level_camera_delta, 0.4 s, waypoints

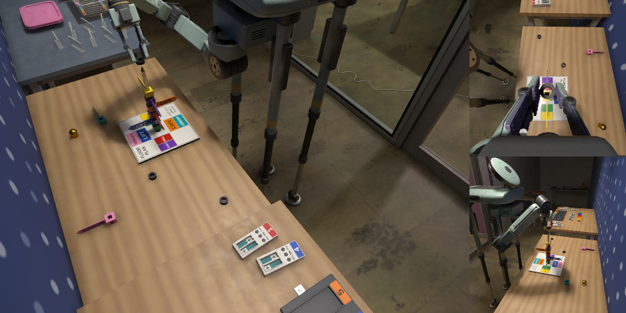R -318 582 944, 30 82 -49, -85 0 -52, 29. Base. Camera 944, 0 76 65, 100 0 0

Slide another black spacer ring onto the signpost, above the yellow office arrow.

R499558505501500500490 B500500500
